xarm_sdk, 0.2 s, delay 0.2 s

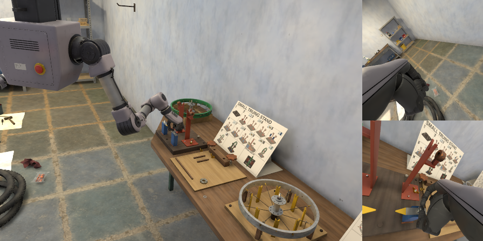R 389 -508 119, 0 3 -100, 14 -99 -3, 3, tips 16 33 108, 22 57 109, 5 44 65, -12 42 58, -28 40 52. L 440 420 282, 0 0 -100, -93 -37 0, 0, tips 21 -44 81, 20 -47 125, 5 -44 74, -11 -40 66, -27 -38 60. Base. Camera -1021 -801 871, 89 17 -42, 21 -98 6
right.set_servo_cartesian([388.9, -508.3, 118.9, -178.3, -0.2, 8.1])
right.set_gripper_position(26)
right.move_thumb(15.7, 32.9, 108.2)
right.move_index(21.8, 57.5, 109.1)
right.move_middle(5.0, 44.1, 64.6)
right.move_ring(-11.6, 41.8, 57.6)
right.move_little(-27.6, 39.7, 52.2)
left.set_servo_cartesian([439.6, 419.8, 282.1, -179.8, -0.1, -68.1])
left.set_gripper_position(0)
left.move_thumb(20.8, -43.9, 80.6)
left.move_index(20.4, -47.3, 124.6)
left.move_middle(5.0, -43.9, 74.1)
left.move_ring(-11.3, -39.9, 66.1)
left.move_little(-27.1, -37.7, 60.0)
base.move(0.0, 0.0, 0.0)

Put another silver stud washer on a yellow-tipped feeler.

right.set_servo_cartesian([388.8, -508.3, 113.1, -178.3, -0.2, 8.6])
right.set_gripper_position(5)
right.move_thumb(16.2, 37.2, 106.6)
right.move_index(21.9, 54.1, 107.4)
right.move_middle(5.0, 44.1, 65.6)
right.move_ring(-11.6, 41.8, 58.6)
right.move_little(-27.3, 39.4, 52.4)
left.set_servo_cartesian([439.8, 419.8, 282.2, -179.8, -0.1, -68.1])
left.move_thumb(20.8, -44.0, 80.7)
left.move_index(20.1, -47.9, 125.0)
left.move_middle(5.0, -43.4, 74.5)
left.move_ring(-11.1, -39.9, 66.0)
left.move_little(-26.8, -37.0, 60.4)
base.move(0.1, 0.1, 0.0)
